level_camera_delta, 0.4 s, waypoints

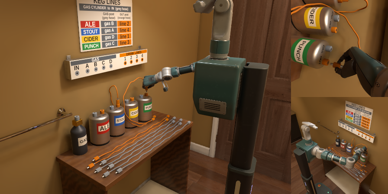R 10 481 1642, -19 61 77, -97 -1 -23, 6, tips 15 32 124, 16 60 125, 7 45 63, -11 44 55, -23 42 51. Base. Camera 727, 0 32 95, 100 -1 0

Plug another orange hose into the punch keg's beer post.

R500505499502500501494t503518494i503484494m500500500r500499500l500500500
